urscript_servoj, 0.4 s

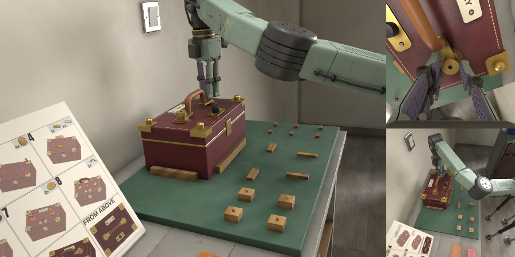R joints -39 107 78 77 75 105 70, 793 -21 982, 0 0 -100, 93 -38 0, 28. Torso joints 591. Camera 333 851 1223, 48 -81 -34, -87 -48 -8
servoj([-0.6720, 1.8707, 1.3537, 1.3427, 1.3168, 1.8408, 1.2214])
rq_move(196)
set_torso([0.591])

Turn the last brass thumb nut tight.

servoj([-0.6844, 1.9268, 1.4205, 1.3430, 1.2503, 1.7878, 0.3297])
rq_move(172)
